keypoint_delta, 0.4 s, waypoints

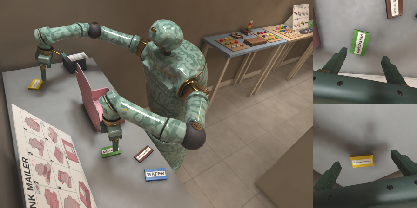R -513 665 906, -19 98 -2, 18 1 -98, 110. L -91 673 496, -1 100 1, 39 1 -92, 76. Base. Camera 1636, 9 67 74, 99 -13 0

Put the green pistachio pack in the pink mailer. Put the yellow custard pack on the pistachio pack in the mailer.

R441530510500500507469495495 L487525517496499497501499499
